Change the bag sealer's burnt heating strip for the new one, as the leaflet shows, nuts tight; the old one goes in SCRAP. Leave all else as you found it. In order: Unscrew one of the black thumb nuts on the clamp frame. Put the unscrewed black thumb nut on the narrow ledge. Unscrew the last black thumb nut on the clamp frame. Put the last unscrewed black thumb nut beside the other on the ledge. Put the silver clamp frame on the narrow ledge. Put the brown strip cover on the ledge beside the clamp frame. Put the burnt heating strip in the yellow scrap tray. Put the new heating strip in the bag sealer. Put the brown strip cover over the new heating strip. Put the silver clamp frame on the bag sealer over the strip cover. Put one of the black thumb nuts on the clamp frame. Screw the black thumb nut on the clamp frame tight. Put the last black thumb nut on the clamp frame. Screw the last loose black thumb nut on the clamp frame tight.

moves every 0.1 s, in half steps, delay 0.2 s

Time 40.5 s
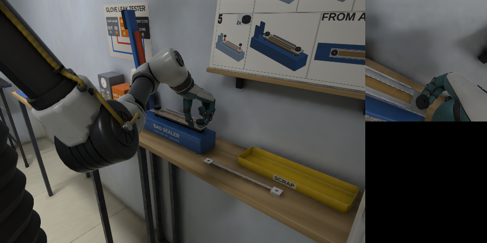C524 R510579430501600500582499557037t515523624i524573626m506576626r490540566l479539559e465542339

R560496488i500499500m500499500
R552496452i500501500
R524496431t495503500
R494496432t490509500
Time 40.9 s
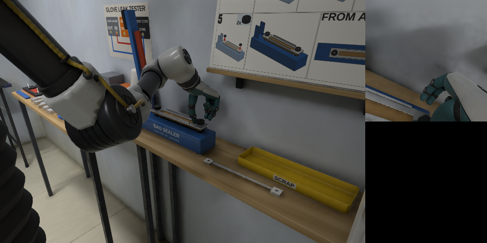C524 R517579433500600500581500558039t524517625i524570625m506571625r490540566l479539559e468539343

R457498465t493509499
R436496504t498502500
R443496544t499500500
R464496571t501499500
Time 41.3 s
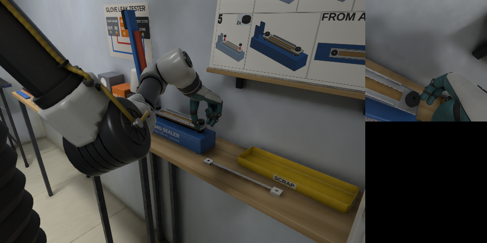C524 R515579422501600500581499558033t514523624i523572625m506571625r490540566l479539559e472540331

R500498564i501488499
R533498539
R558496494i500499500
R557496458i500501500
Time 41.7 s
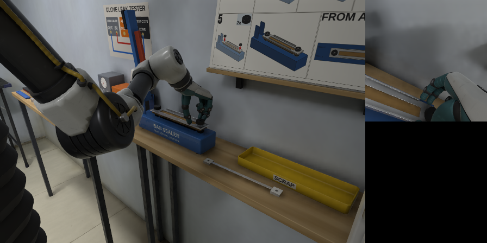C524 R511579434501600500582500558034t514522624i523571625m506572626r490540566l479539559e464541342

R528496433
R500498428t490508499
R463498459t492511499
R438496500t498503500
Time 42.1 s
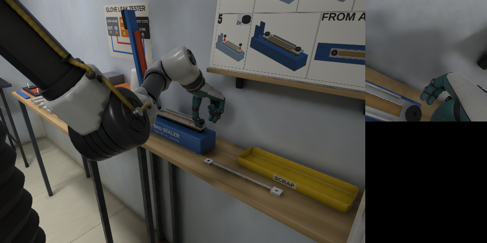C524 R519578426501600500582500558038t517518625i523571625m506571626r490540566l479539559e472538337

R441496540
R460496567t501499500
R494498566t501499500i501489499
R528498545
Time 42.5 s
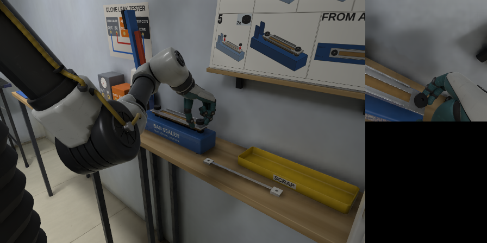C524 R511578426501600500582499557038t514523624i523579626m506574626r490540566l479539559e468542334

R556496502i500499500
R557496464
R526496445
R496498444t490506499i500501500
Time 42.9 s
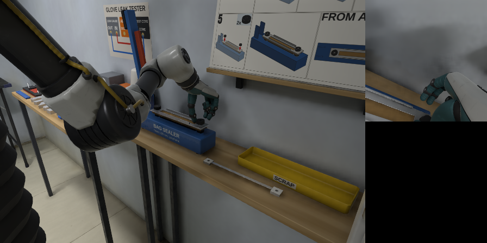C524 R517578432500600501581500558039t525517625i523571625m506571626r490540566l479539559e470538342

R479498479t489512499
R472498513t497504499
R477496523
Rt501499500
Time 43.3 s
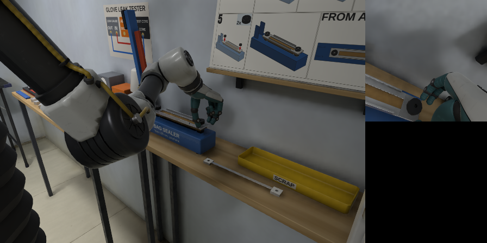C524 R516578427500600500581499558033t514524624i523571625m506571626r490540566l479539559e470540336

hold
hold
hold
hold
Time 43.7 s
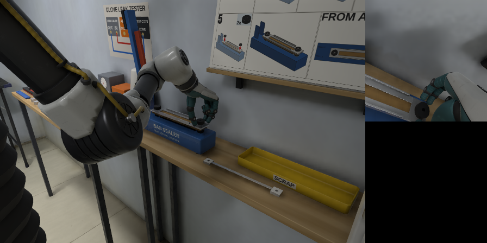C524 R514579428501600500581500558033t515523624i523571625m506571626r490540566l479539559e469540337

R483496523
R473496543
R501496532
R540496503
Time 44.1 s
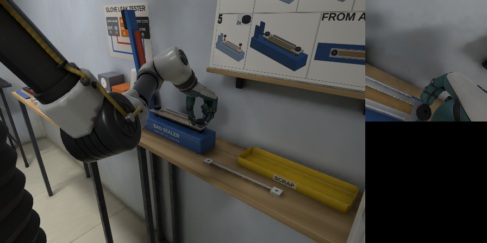C524 R513578431500600500581500558033t515523624i523571625m506571626r490540566l479539559e468540339

R553496464
R538496435
R504498428
R468496449t490512499
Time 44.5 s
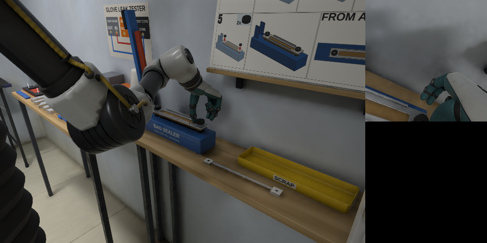C524 R518578431500600500581500558043t526513625i523571625m506571626r490540566l479539559e470538342

R440498494t498503500
R437496534
R462496563t501499500
R490498570t501499500i501489499
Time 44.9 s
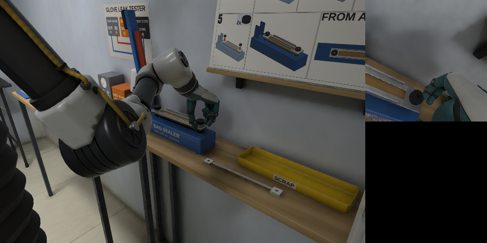C524 R512578424501600500582499557038t514523624i522581626m506571626r490540566l479539559e468542334

R526498547i501492499
R556496508i501498500
R557496462i500501500
R538496433
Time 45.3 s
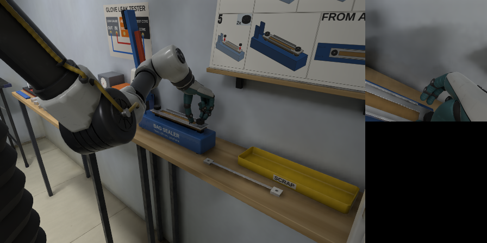C524 R514578434501600500581500558033t515522624i524570625m506571626r490540566l479539559e465540344

R504498428t490507499
R468498451t490512499
R440498496t498503500
R437496536
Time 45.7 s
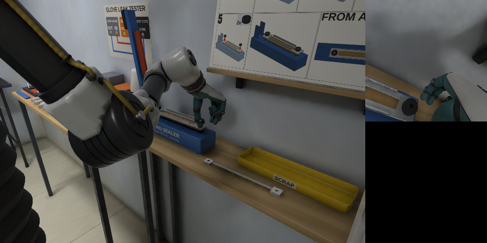C524 R518578423501600500581499558035t515521624i523571625m506571626r490540566l479539559e474539333

R462496563t502499500
R490498570t501499500i501489500
R526498545i501493500
R556494506i500498500
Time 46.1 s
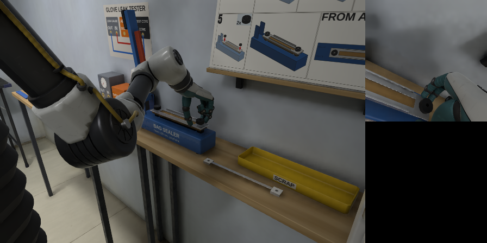C524 R510578430501600500582499558037t515523624i523574625m506575626r490540566l479539559e466542337

R559496462i500501500
R538496435
R504498430t490508499
R466496453t495510499
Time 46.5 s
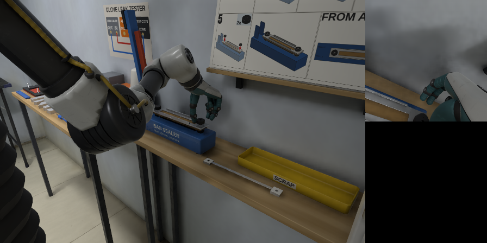C524 R518578430500600500581500558044t523512625i524571626m506571626r490540566l479539559e470538342

R440496496t499503500
R437496536t501500500
R462498563
R492500566i500489499
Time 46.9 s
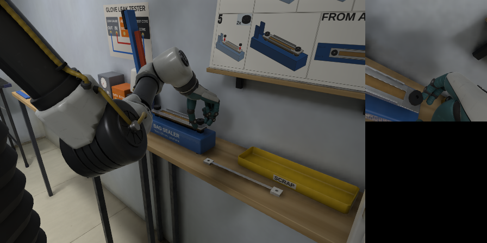C524 R512578425501600501582499558038t514523624i523581626m506572626r490540566l479539559e468542334

R529500539i500495499m501493498
R556496504i500499499m500498499
R559496462i500501500
R538496435
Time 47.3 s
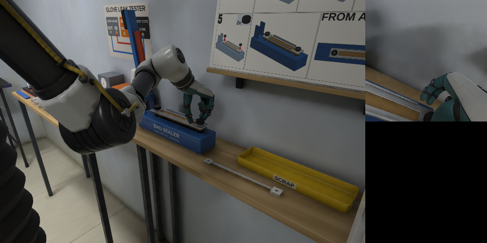C524 R514578434501600500581500558034t515521624i524570625m507571625r490540566l479539559e465540344

R504496432t491509499
R464498455t496509499
R438498496t499502500
R437496534t501500500
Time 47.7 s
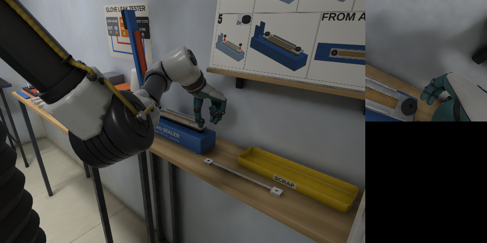C524 R518578423501600500581499558034t515522624i524572625m506571625r490540566l479539559e474538333

R462496563
R492500566i500488499
R529500541m501493499
R558496506i500499500
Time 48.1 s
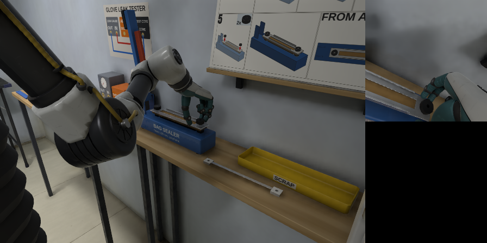C524 R510578430501600500582499558036t515523624i524573626m506575626r490540566l479539559e466542338

R559496462t500502500
R536496435m500501500
R502498432t490509499
R466498453t494510499
